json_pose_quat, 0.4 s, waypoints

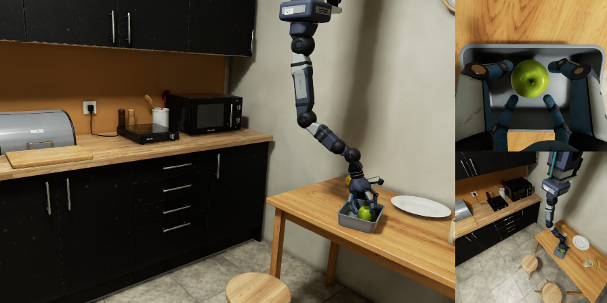R 110 -358 814, 11 -33 -94, -88 41 -24, 81, tips 0 -51 147, 48 0 147, 0 46 146, -47 0 147. Base. Camera -1336 -1073 1431, 63 74 -25, 77 -64 5
{"arm": {"position": [0.110, -0.358, 0.814], "rotation": [0.040, 0.515, -0.839, 0.170], "gripper": 0.081, "thumb": [0.000, -0.051, 0.147], "index": [0.048, 0.000, 0.147], "middle": [0.000, 0.046, 0.146], "ring": [-0.047, 0.000, 0.147]}, "base": [0.000, 0.000, 0.000]}

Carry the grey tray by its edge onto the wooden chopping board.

{"arm": {"position": [0.103, -0.337, 0.860], "rotation": [0.044, 0.515, -0.837, 0.180], "gripper": 0.084, "thumb": [0.000, -0.050, 0.147], "index": [0.049, 0.000, 0.147], "middle": [0.000, 0.050, 0.146], "ring": [-0.050, 0.000, 0.147]}}
